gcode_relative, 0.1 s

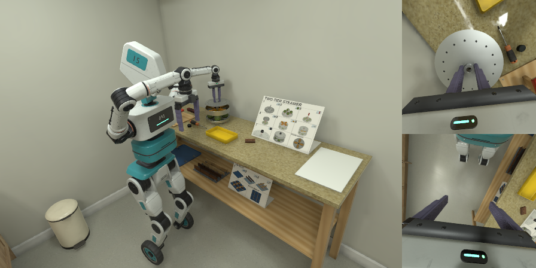R 371 -20 319, 0 0 -100, 0 100 0, 128. L 95 697 178, 1 -1 -100, -59 -81 0, 32. Base. Camera 1072 -848 800, -54 71 -45, 82 57 -9

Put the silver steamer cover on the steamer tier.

T2 G91 G1 X0.0 Y0.0 Z0.0 A0.0 B0.0 C0.0 S0.0
